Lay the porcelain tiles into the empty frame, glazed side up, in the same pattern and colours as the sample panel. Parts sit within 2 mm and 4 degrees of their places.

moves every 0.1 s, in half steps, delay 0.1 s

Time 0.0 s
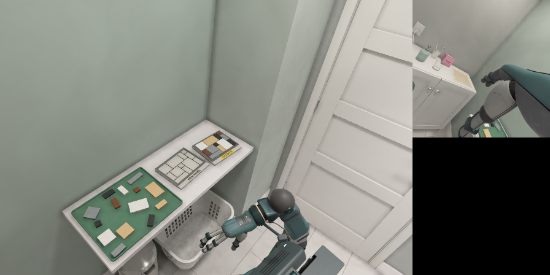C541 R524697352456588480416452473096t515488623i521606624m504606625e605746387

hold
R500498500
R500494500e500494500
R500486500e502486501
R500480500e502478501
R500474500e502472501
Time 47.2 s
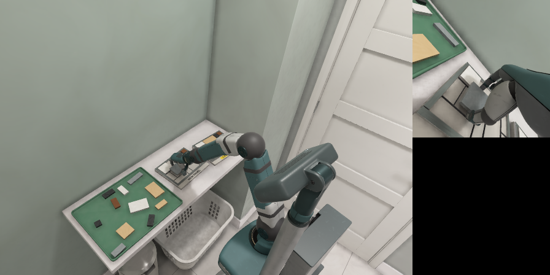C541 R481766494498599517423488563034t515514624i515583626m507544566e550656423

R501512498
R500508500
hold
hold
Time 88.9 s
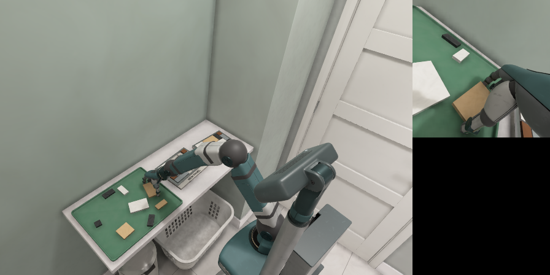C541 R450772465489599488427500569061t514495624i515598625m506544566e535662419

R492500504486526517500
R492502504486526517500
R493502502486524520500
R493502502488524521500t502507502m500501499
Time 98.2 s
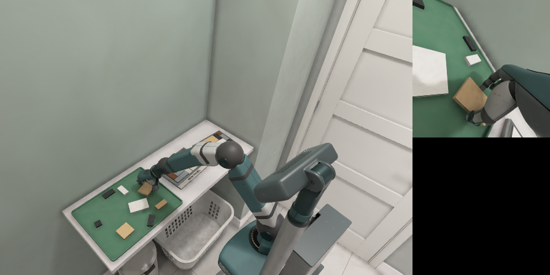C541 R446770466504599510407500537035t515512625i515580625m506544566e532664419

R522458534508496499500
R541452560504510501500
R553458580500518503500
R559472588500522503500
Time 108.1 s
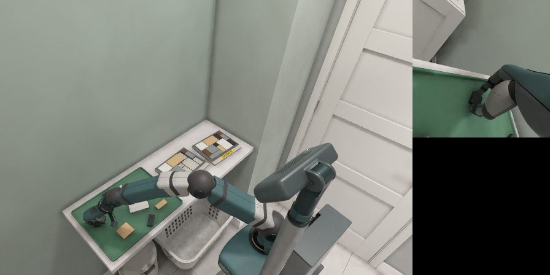C541 R399772414498599515400500493012t515528625i516566626m506544569e508683402

R499502504480528499500
R501502506480528502500
R501502506480528502500
R501502506479528503500
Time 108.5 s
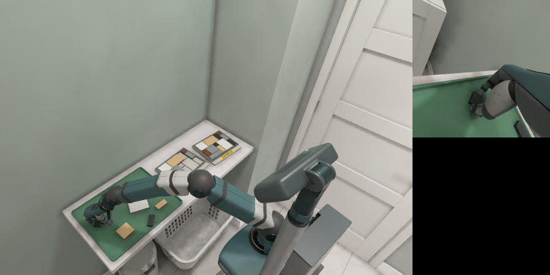C541 R399772415500600500401500514012t515528625i516566626m506544569e508684403

R501502506481528505500t501506499i500494499m500500498
R502502504483524504500
R502498501497504500500
R501494498513482497500
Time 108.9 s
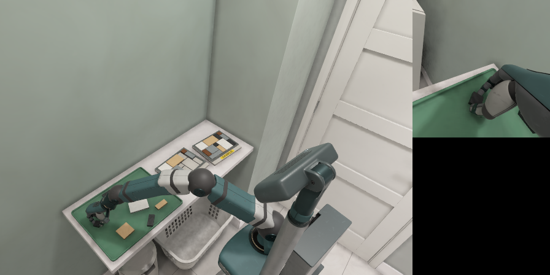C541 R399772415496599488405500531012t515528625i515566626m506544568e509683403

R498492496521470497500
R498492496522468495500
R498492496524468496500
R503488500521470499500
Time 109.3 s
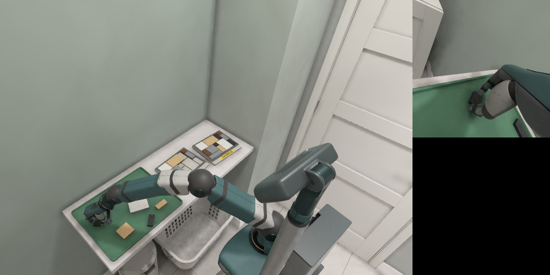C541 R399771415500600502401500511012t515528625i515566626m506544567e508683403

R518474513514484502500
R536462532507498501500
R555462556503508503500
R569470573502514504500
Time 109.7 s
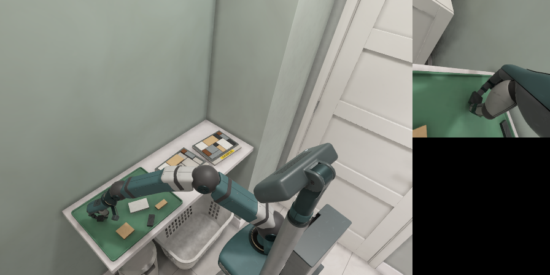C541 R404765419499599512400499502012t515528625i515566626m506544567e512678403

R577478580499518504500
R579482584499518504500
R579486584501518506500
R579490584501520506500
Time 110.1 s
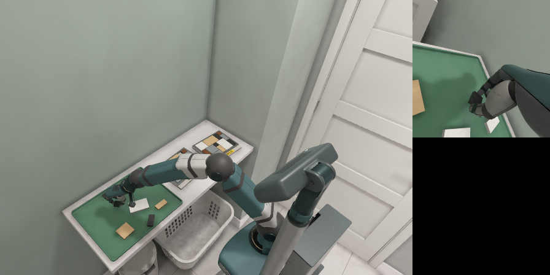C541 R419760436496599512401495514012t515528625i515566626m506544567e523667408

R580492585500520503500
R579494587500520503500
R579496587502520504500t500505499m500500501
R579498587502522504500
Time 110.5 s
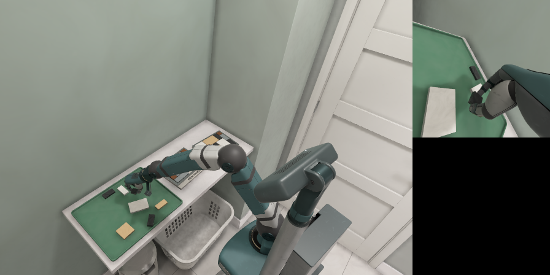C541 R436759453494599513404491528012t515528625i515566626m506544567e533660412

R580498585502522504500
R582500586502522504500
R582502586502524504500
R580502588502524504500
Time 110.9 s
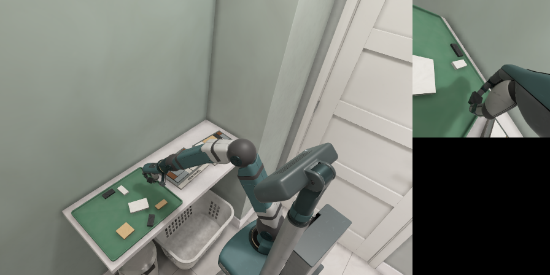C541 R452759470493599515411487543012t515528625i515566626m506544568e541657415

R582504586503524505500
R582506586503524505500
R580508585502524504500
R579512584503522503500
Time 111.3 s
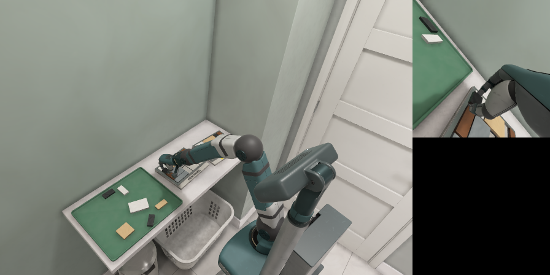C541 R468760487492598518420483558012t515528625i515566626m506544568e547655419

R575516578503520503500
R567518569503520503500
R549520551503514503500t499506498i501494498m500500499
R531520531502508501500
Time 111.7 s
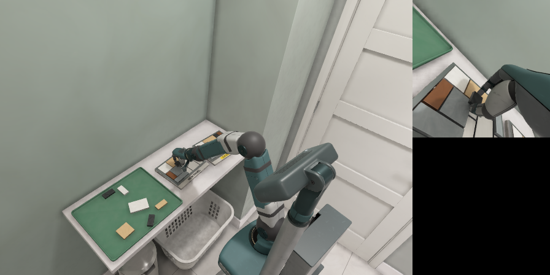C541 R482763502492598520430480569012t515528625i515566626m506544568e551656425

R516512516
R506504505
Rt501505499i501495499m500500501
hold
R502500501
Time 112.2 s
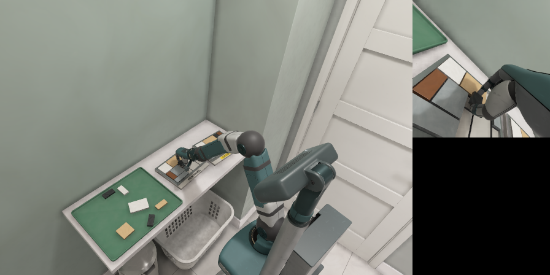C541 R485765505492597521432480570012t514528624i515566625m507544568e551657428

R503506500499502502500
R501512498497504503500
R501514498
R500512500
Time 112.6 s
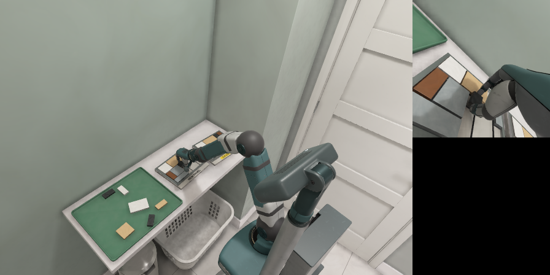C541 R485767505491598520433479571012t514528624i516566625m507543568e550658428

hold
R500502500
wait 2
Rt500503500i500497500
R500500500498500499500t500499500i500499500
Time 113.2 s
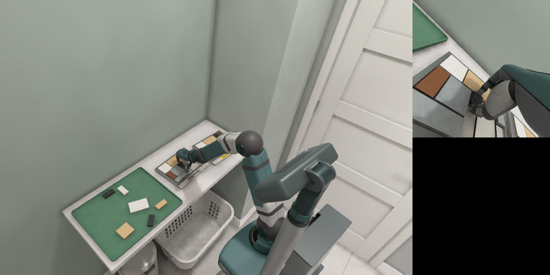C541 R485768505491598520433479571012t514528624i516566625m507543568e550658429

R500498500t500498500i500502500
R500496500498500499500t500496500i500504500
R500480497t500492500i500508500m500500502
R496464489498498499500t501493500
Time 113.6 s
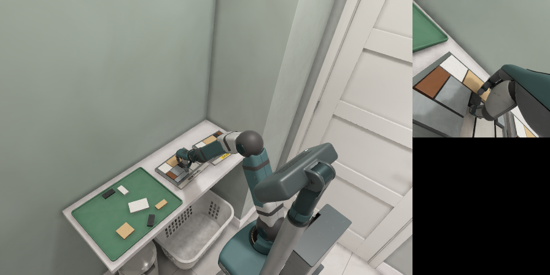C541 R485767505492598519433481572016t514525625i516569626m507544568e550658429

R486460460497494497500i500504500m500500504
R477466431495488496500m500500504
R471476410493486496500
R467484405491484495500
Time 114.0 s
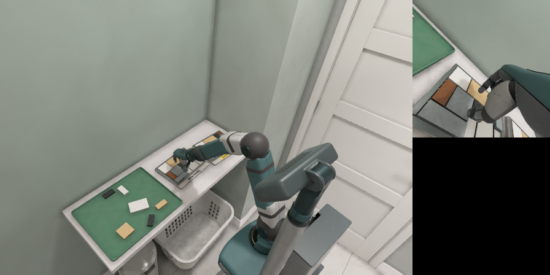C541 R482760495493598516428484568025t515519624i515575626m507543573e553654422

R466490404491482495500m500500501
R466496404492482494500
R465500401492482494500
R465504401492482494500
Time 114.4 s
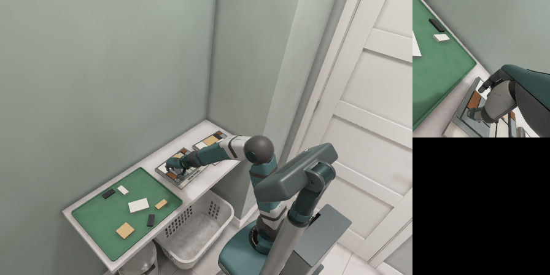C541 R476758475495599510420490559025t515519624i515575626m507543574e555651414

R464510400492480494500
R465514401494480495500
R466520404494482495500
R469528412494482495500
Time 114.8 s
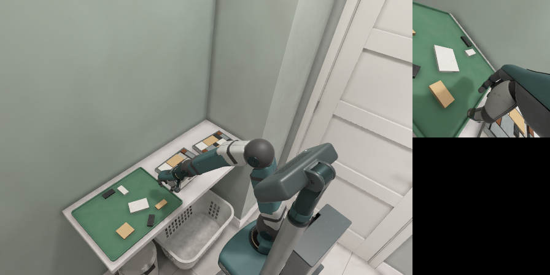C541 R469760455498600505412496548025t515519624i515575626m507543574e554650408

R477534434495486496500
R485534459497492497500
R491522480
R496508492
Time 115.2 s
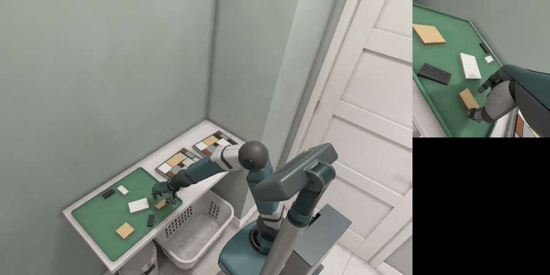C541 R466767443501600502408500540025t515519624i515575626m507543574e549651407

hold
hold
R498510499
R498518499
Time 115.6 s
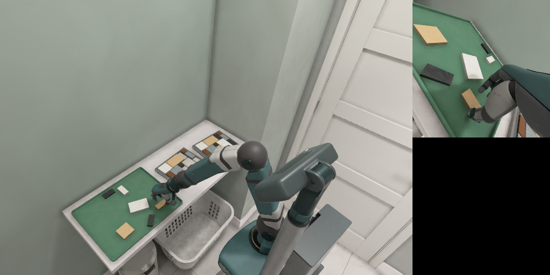C541 R465768443501600502408500540025t515519624i515575626m507543574e548652407

R500522500
R500516500
R500510500
hold
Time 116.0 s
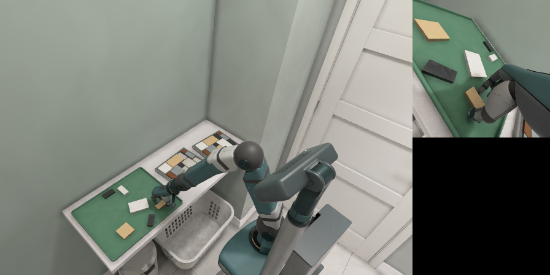C541 R465772442501600502408500540025t515519624i515575626m507543574e546653408

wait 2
Rt500512500i500487500
hold
Rt500503500i500495499
Rt501505499i501495498m500500499
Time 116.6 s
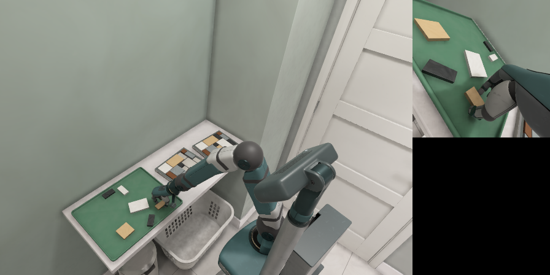C541 R465772442501600502408500540015t515526625i515567626m507543574e545653408

Rm500500497
Rt500507499i500494499
Rt500506499m500500497
Rm500500497
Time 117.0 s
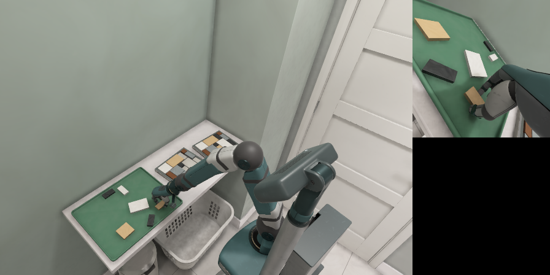C541 R465772442501600502408500540014t515526625i516566625m507543572e545653408

R502500501496506502500m500500497
R500500503491518505500
R502500504485526508500
R502500504484528510500
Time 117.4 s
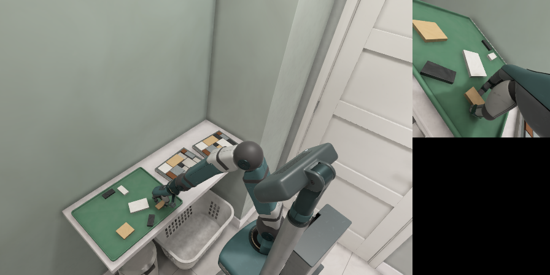C541 R465772442499600499411500545013t514526625i515566626m507544568e546653409

R503500503483528512500
R505502504483528512500
R505502504484528513500
R505502504486528514500
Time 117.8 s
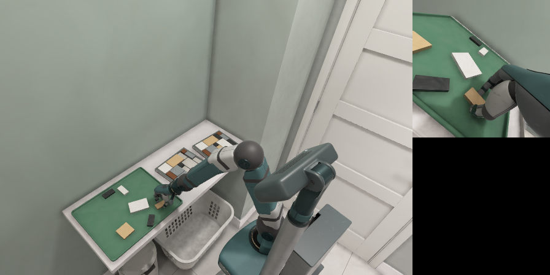C541 R465772443490599487422500562013t514527625i515566626m507543568e546653409

R504502501484526516500
R504502501484526516500
R504504501485526518500
R506504502486526520500
